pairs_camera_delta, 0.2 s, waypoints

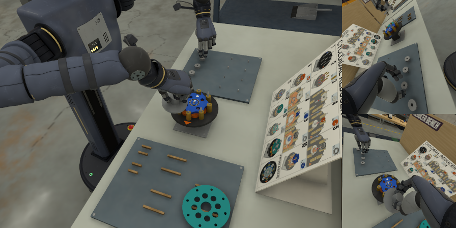R 10 -47 766, -1 54 84, 93 -30 20, 18, tips 15 30 124, 24 62 125, 5 63 125, -10 42 56, -22 42 51. L 132 -264 1137, 10 68 73, -7 -73 68, 30, tips 15 -25 124, 24 -69 125, 6 -69 125, -10 -40 66, -21 -39 60. Base. Camera 707, -9 -68 -73

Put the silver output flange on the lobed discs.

R: position x=+31 y=-31 z=+22 rotation rx=-4.6 ry=+6.1 rz=+2.5 grip=-15 thumb thumb_x=+2 thumb_y=+20 thumb_z=-6 index index_x=-2 index_y=-10 index_z=-3 middle middle_x=+0 middle_y=-10 middle_z=-4 ring ring_x=+0 ring_y=+0 ring_z=+0 little little_x=+0 little_y=+0 little_z=+0 | L: position x=+0 y=+0 z=+0 rotation rx=+0.0 ry=+0.1 rz=+0.0 grip=+1 thumb thumb_x=+0 thumb_y=+0 thumb_z=+0 index index_x=+0 index_y=+0 index_z=+0 middle middle_x=+0 middle_y=+0 middle_z=+0 ring ring_x=+0 ring_y=+0 ring_z=+0 little little_x=+0 little_y=+0 little_z=+0 | base forward=+0 left=+0 turn_left=+0.0
